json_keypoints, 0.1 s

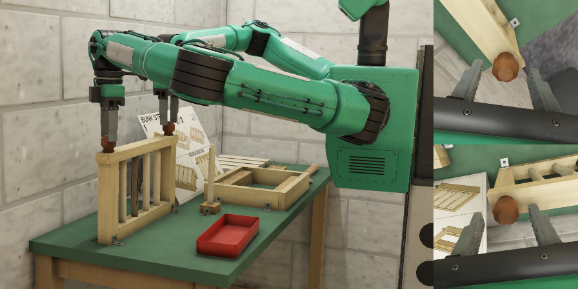R 608 -43 269, -1 0 -100, 12 99 -1, 58. L 649 284 267, 0 -1 -100, -61 79 0, 58. Camera 69 1591 475, 23 -96 -16, -97 -24 3
{"right": {"points": [609.0, -42.6, 389.3, 603.5, -81.7, 269.5, 612.9, -4.6, 269.1]}, "left": {"points": [648.4, 284.8, 386.5, 624.7, 314.8, 266.3, 672.4, 253.5, 266.7]}}

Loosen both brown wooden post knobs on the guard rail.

{"right": {"points": [609.0, -43.1, 366.3, 603.6, -82.2, 246.5, 613.0, -5.1, 246.1]}, "left": {"points": [649.2, 285.1, 365.1, 625.5, 315.1, 244.9, 673.2, 253.7, 245.3]}}
